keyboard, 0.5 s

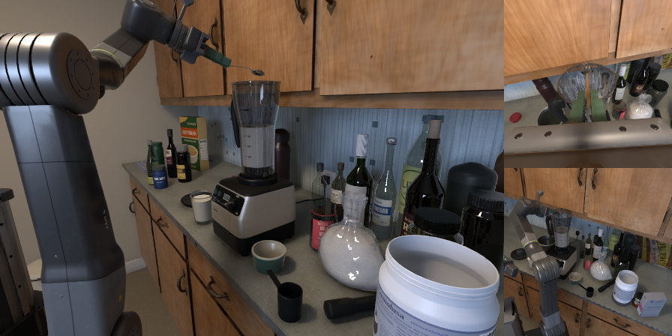R -71 -99 778, 81 42 40, 44 1 -90, 8. Camera 450, -1 25 97, 100 3 0

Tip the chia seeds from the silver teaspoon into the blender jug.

> f3 w16 i6 e5 j13 x8
